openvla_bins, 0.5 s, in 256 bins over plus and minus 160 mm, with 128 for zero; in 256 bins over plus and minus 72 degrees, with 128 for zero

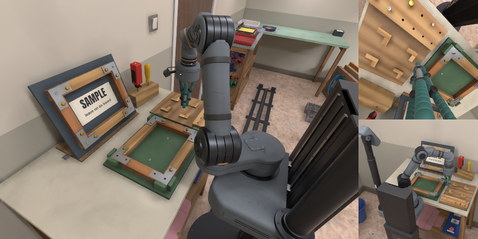R 25 -72 889, -6 78 62, 79 42 -45, 8. Base. Camera 582, 7 -78 -62

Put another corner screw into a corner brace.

46 140 107 128 128 128 12 128 128 128
